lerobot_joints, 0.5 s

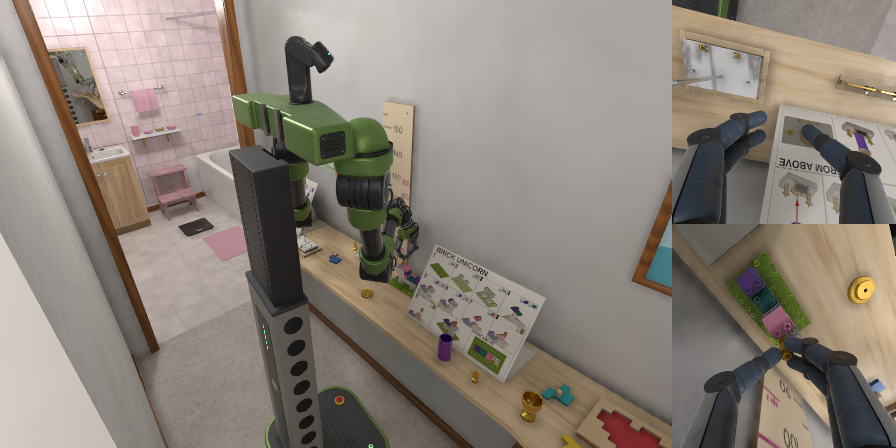R joints -42 18 87 -31 -87 -120, 491 94 999, -9 3 -100, -93 36 9, 3, tips 0 -11 144, 12 8 146, -12 10 146. L joints 66 18 90 -24 -75 -143, 262 738 1023, 0 0 -100, -25 97 0, 37, tips 0 28 146, 12 -27 147, -12 -27 146. Torso joints 784. Base. Camera -403 -953 1893, 42 77 -47, 86 -50 -5
{"right_j1.pos": -42.3, "right_j2.pos": 17.6, "right_j3.pos": 86.9, "right_j4.pos": -30.6, "right_j5.pos": -87.5, "right_j6.pos": -120.0, "right_grip.pos": 2, "right_thumb_x.pos": 0.0, "right_thumb_y.pos": -11.1, "right_thumb_z.pos": 144.3, "right_index_x.pos": 11.5, "right_index_y.pos": 8.3, "right_index_z.pos": 146.2, "right_middle_x.pos": -11.5, "right_middle_y.pos": 9.7, "right_middle_z.pos": 146.3, "left_j1.pos": 66.1, "left_j2.pos": 17.9, "left_j3.pos": 89.6, "left_j4.pos": -24.4, "left_j5.pos": -75.4, "left_j6.pos": -142.5, "left_grip.pos": 30, "left_thumb_x.pos": 0.0, "left_thumb_y.pos": 27.7, "left_thumb_z.pos": 145.7, "left_index_x.pos": 11.5, "left_index_y.pos": -26.7, "left_index_z.pos": 146.6, "left_middle_x.pos": -11.5, "left_middle_y.pos": -27.0, "left_middle_z.pos": 146.4, "t1.pos": 784.3, "forward.pos": 0.0, "left.pos": 0.0, "turn_left.pos": 0.0}

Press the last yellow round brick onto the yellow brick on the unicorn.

{"right_j1.pos": -42.2, "right_j2.pos": 17.1, "right_j3.pos": 84.9, "right_j4.pos": -30.4, "right_j5.pos": -85.1, "right_j6.pos": -118.7, "right_grip.pos": 0, "right_thumb_x.pos": 0.0, "right_thumb_y.pos": 0.0, "right_thumb_z.pos": 139.7, "right_index_x.pos": 11.5, "right_index_y.pos": -0.2, "right_index_z.pos": 142.7, "right_middle_x.pos": -11.5, "right_middle_y.pos": -0.5, "right_middle_z.pos": 142.2, "left_j1.pos": 66.1, "left_j2.pos": 17.9, "left_j3.pos": 89.6, "left_j4.pos": -24.4, "left_j5.pos": -75.4, "left_j6.pos": -142.5, "left_grip.pos": 30, "left_thumb_x.pos": 0.0, "left_thumb_y.pos": 27.5, "left_thumb_z.pos": 145.6, "left_index_x.pos": 11.5, "left_index_y.pos": -26.8, "left_index_z.pos": 146.6, "left_middle_x.pos": -11.5, "left_middle_y.pos": -26.9, "left_middle_z.pos": 146.4, "t1.pos": 784.3, "forward.pos": 0.0, "left.pos": -0.1, "turn_left.pos": 0.0}
